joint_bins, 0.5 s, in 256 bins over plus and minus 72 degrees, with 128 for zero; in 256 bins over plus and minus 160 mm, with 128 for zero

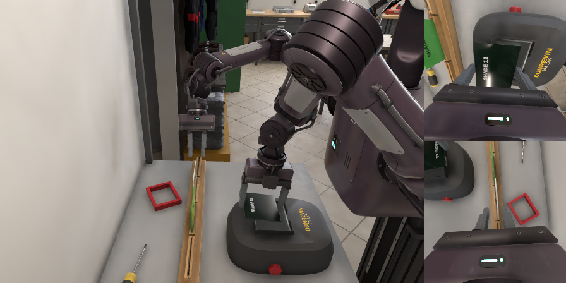R joints 118 60 -120 103 -57 36 -130, 490 -200 166, -1 54 -84, 100 0 -1, 28. L joints 135 4 -114 127 -54 21 120, 311 0 140, 10 6 -99, -100 1 -10, 89. Torso joints 678. Base. Camera 438 612 666, 0 -87 -49, -100 -1 1

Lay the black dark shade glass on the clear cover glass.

127 128 128 127 129 127 127 65 127 128 128 129 128 127 130 194 128 128 128 128
